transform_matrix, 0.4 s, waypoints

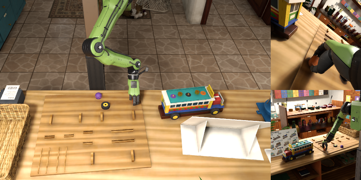R 136 -461 34, 0 0 -100, -5 -100 0, 32, tips 15 22 124, 24 69 125, 6 70 125, -10 40 60. Base. Camera 1 -1477 1172, 9 69 -72, 100 -8 4
matrix: 0.999 -0.046 0.001 0.136 -0.046 -0.999 -0.001 -0.461 0.001 0.001 -1.000 0.034; gripper: 0.032; thumb: 0.015 0.022 0.124; index: 0.024 0.069 0.125; middle: 0.006 0.070 0.125; ring: -0.010 0.040 0.060
base: 0.000 0.000 0.000

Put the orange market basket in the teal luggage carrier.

matrix: 0.999 -0.047 0.003 0.136 -0.047 -0.999 -0.013 -0.461 0.004 0.013 -1.000 0.052; gripper: 0.018; thumb: 0.016 0.030 0.122; index: 0.023 0.065 0.125; middle: 0.006 0.066 0.125; ring: -0.010 0.042 0.057
